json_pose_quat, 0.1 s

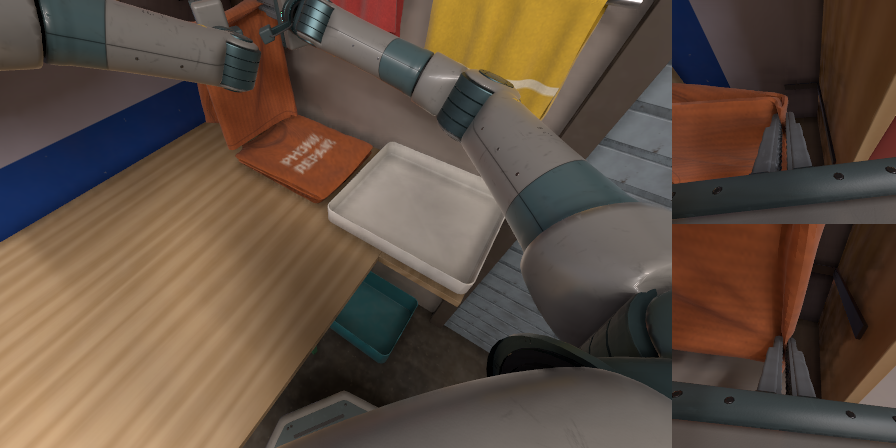R 999 -157 1166, 97 23 -10, 9 7 99, 6. L 894 -10 1166, 99 13 -10, 9 7 99, 7. Base. Head -20 52. Camera 128 -27 1404, 57 -21 -79, -34 -94 0
{"right": {"position": [0.999, -0.157, 1.166], "rotation": [0.427, 0.447, 0.593, 0.516], "gripper": 0.006}, "left": {"position": [0.894, -0.010, 1.166], "rotation": [0.457, 0.473, 0.570, 0.492], "gripper": 0.007}, "base": [0.000, 0.000, 0.000], "head": [-0.349, 0.908]}

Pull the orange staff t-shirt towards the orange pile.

{"right": {"position": [1.004, -0.155, 1.160], "rotation": [0.428, 0.446, 0.588, 0.522], "gripper": 0.005}, "left": {"position": [0.899, -0.007, 1.160], "rotation": [0.458, 0.473, 0.565, 0.498], "gripper": 0.005}}
